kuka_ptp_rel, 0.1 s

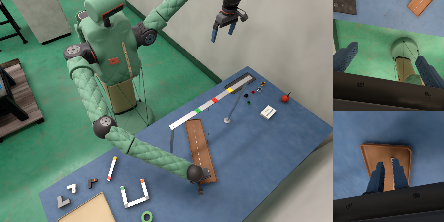R joints 87 8 -105 47 -65 59 -133, 1042 80 53, 9 39 -92, -24 -88 -40, 17. L joints -4 127 27 107 131 -96 30, 585 453 594, 0 0 -100, 0 -100 0, 110. Torso joints 644. Camera 1186 -267 1204, -48 30 -83, 53 85 0

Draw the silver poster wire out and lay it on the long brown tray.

R: PTP_REL {A1 1.32, A2 0.91, A3 0.35, A4 1.54, A5 -0.02, A6 0.86, A7 0.90}
